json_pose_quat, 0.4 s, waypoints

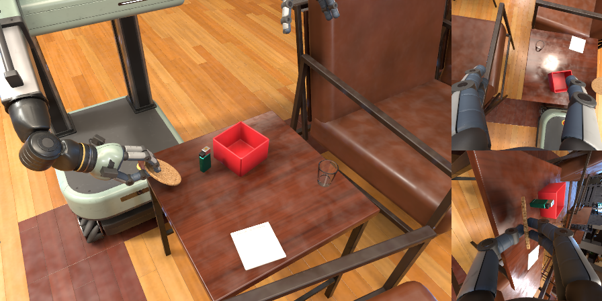R 550 4 587, 1 80 -60, 2 60 80, 1, tips 0 -10 145, 12 8 147, -12 9 146. L 518 458 839, 54 3 -84, 8 -100 2, 126, tips 0 75 145, 12 -74 147, -12 -74 147. Camera 1130 -115 1188, -63 35 -69, 49 87 0
{"right": {"position": [0.550, 0.004, 0.587], "rotation": [0.002, 0.011, 0.896, 0.445], "gripper": 0.001, "thumb": [0.000, -0.010, 0.145], "index": [0.012, 0.008, 0.147], "middle": [-0.012, 0.009, 0.146]}, "left": {"position": [0.518, 0.458, 0.839], "rotation": [0.004, -0.959, -0.043, -0.279], "gripper": 0.126, "thumb": [0.000, 0.075, 0.145], "index": [0.012, -0.074, 0.147], "middle": [-0.012, -0.074, 0.147]}}

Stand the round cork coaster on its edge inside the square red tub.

{"right": {"position": [0.543, 0.084, 0.673], "rotation": [0.036, 0.094, 0.947, 0.304], "gripper": 0.000, "thumb": [0.000, 0.000, 0.140], "index": [0.012, -0.001, 0.143], "middle": [-0.012, 0.002, 0.144]}}
